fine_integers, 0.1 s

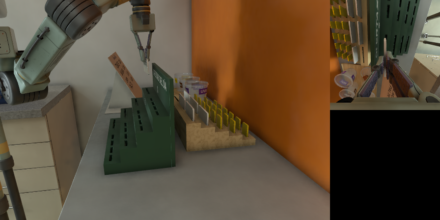R 632 -44 279, 2 -1 -100, -97 26 -2, 4. Base. Camera 268 -890 359, 44 85 -30, 88 -47 -4
63212,-4412,27872,-19094,24785,-330,391,0,0,0

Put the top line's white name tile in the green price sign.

63139,-4818,24472,-18222,25443,-337,33,-17,-18,-1
